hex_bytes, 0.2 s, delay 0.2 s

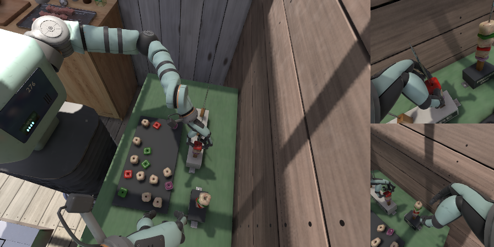R -17 377 22, -1 91 42, 100 0 1, 19, tips 13 17 104, 13 62 105, 5 36 62. L 78 597 251, -9 89 -45, -98 0 18, 14, tips 15 -20 91, 15 -55 91, 5 -38 53. Base. Camera 751, 5 86 51, 100 -6 0

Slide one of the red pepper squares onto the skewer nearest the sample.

800800800800800800C208008008008008008008008008008068017F5800800800FFF800800800800800800800800800800800800
